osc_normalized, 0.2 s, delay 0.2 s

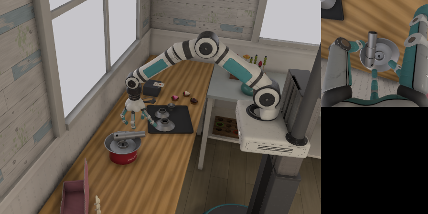R 680 -71 994, -4 -4 -100, 61 79 -6, 81, tips 0 -49 146, 110 -36 131, 28 39 147, -29 39 146, -113 -36 129. Base. Camera 418 1352 2004, 8 -84 -53, -99 -12 5

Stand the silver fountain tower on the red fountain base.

[-0.027, -0.023, -0.031, 0.008, 0.013, 0.211, -0.04, 0.000, 0.000, 0.000, 0.000, 0.000, 0.000, 0.000, 0.000, 0.000, 0.000, 0.000, 0.000, 0.000, 0.000, 0.000, 0.000, 0.000, 0.000]
